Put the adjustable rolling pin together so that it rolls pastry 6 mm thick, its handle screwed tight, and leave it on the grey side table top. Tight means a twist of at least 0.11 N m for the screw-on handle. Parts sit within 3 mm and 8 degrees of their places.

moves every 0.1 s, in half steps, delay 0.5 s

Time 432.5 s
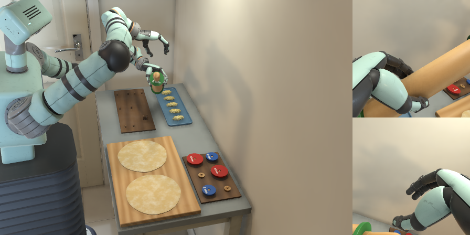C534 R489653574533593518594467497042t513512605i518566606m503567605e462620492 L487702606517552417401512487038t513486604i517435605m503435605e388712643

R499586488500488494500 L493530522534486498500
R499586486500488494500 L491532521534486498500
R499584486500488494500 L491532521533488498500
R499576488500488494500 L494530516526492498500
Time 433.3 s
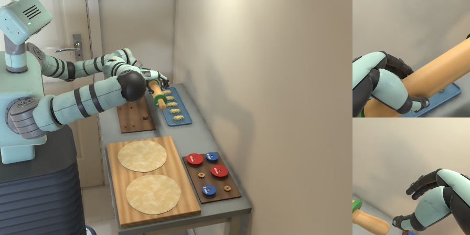C534 R490691570540588525588456515042t513512605i518566606m503567605e473641487 L485718619532585459406525478038t514486604i517435605m503436605e380713645

Lt501471492m500510498
hold
hold
hold
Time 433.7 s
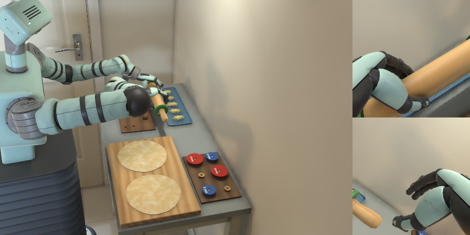C534 R490706569541587528586453521042t513512605i518566606m503567605e476652486 L484726622535590474407529476038t514486604i517435605m503436605e378716643

hold
L498494499500498500500
hold
hold
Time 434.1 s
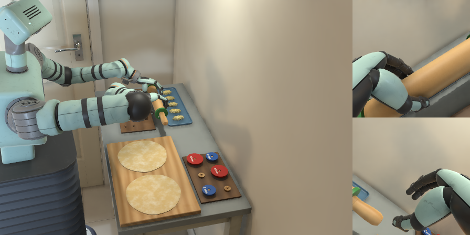C534 R490710569541587528586453521042t513512605i518566606m503567605e476656486 L484730623535590475407529477038t513486604i517435605m502436606e377717642

hold
hold
hold
hold
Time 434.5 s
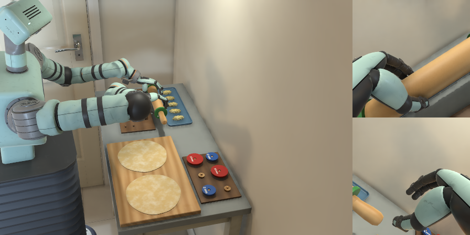C534 R490710569541587528586453521042t513512605i518566606m503567605e476656486 L484730623535590475407529476038t513486604i517435605m502435606e377717642

R497514503 L499504496
R494530510e499518521 L499516496
R495534512e499524521 L500520498
R495534512500498500500e500540515 L500518498502502500500
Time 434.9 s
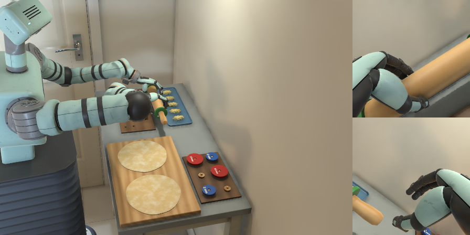C534 R490710569541587528586453521042t513512605i518566606m503567605e476656486 L484730623535590475407529476038t513486604i517435605m502435606e377718642

R497534511e500552508 L500518498
R496536509e498550509 L497516497
R500536506e497548505 L497514497
R503536505e496552501 L499512496
